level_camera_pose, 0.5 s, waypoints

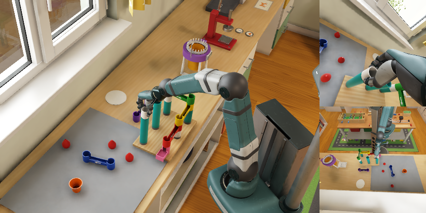R -2 1338 1341, -3 100 -3, -65 1 76, 31, tips 16 21 125, 21 67 125, 4 67 125. Base. Camera 1573, 3 70 72, 100 -5 0
R499834585497600497435501576031t500500500i500500500m500500500 B500500500

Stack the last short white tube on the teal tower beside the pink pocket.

R500835585497600497435501576017t500501500i500499500m500499500
